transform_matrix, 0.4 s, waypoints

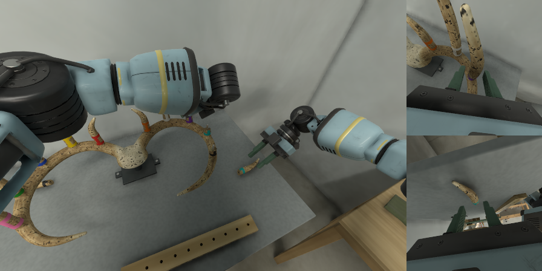R 551 -192 50, -30 68 -67, -91 -40 -1, 41. L 639 46 205, 52 43 -74, 63 -78 0, 41. Base. Head 0 46. Camera 200 0 538, 70 0 -72, 0 -100 0
right matrix: 0.274 -0.915 -0.298 0.551 -0.607 -0.404 0.684 -0.192 -0.746 -0.006 -0.666 0.050; gripper: 0.041
left matrix: 0.573 0.630 0.524 0.639 0.462 -0.776 0.428 0.046 0.677 -0.003 -0.736 0.205; gripper: 0.041
base: 0.000 0.000 0.000
head: -0.002 0.798

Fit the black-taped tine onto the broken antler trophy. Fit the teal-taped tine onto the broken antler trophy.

left matrix: 0.573 0.630 0.524 0.629 0.462 -0.776 0.429 0.038 0.677 -0.003 -0.736 0.220
